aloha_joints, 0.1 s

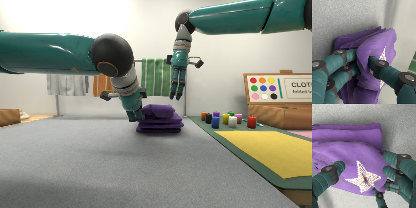R joints 121 51 -67 82 92 -90 -120, 611 -68 932, 17 13 -98, -98 1 -17, 54, tips 0 -36 146, 12 35 147, -12 35 146. L joints 105 54 -75 125 -152 88 95, 584 60 865, 82 -8 -56, 57 0 82, 4, tips 0 11 146, 12 -13 145, -12 -7 147. Torso joints 343. Base. Head 0 5. Camera 182 0 929, 100 0 -9, 0 -100 0
[1.832, 0.946, -1.305, 2.187, -2.656, 1.532, 1.659, 0.03, 0.000, 0.011, 0.146, 0.012, -0.013, 0.145, -0.012, -0.007, 0.147, 2.119, 0.885, -1.169, 1.435, 1.607, -1.572, -2.102, 0.43, 0.000, -0.036, 0.146, 0.012, 0.035, 0.147, -0.012, 0.035, 0.146, 0.343, 0.000, 0.000, 0.000, 0.000, 0.086]

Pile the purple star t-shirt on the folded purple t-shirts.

[1.806, 0.933, -1.340, 2.220, -2.784, 1.573, 1.701, 0.00, 0.000, -0.003, 0.140, 0.012, -0.006, 0.143, -0.012, 0.005, 0.142, 2.119, 0.885, -1.169, 1.435, 1.607, -1.572, -2.102, 0.43, 0.000, -0.037, 0.146, 0.012, 0.036, 0.147, -0.012, 0.035, 0.147, 0.343, 0.000, 0.000, 0.000, 0.002, 0.087]
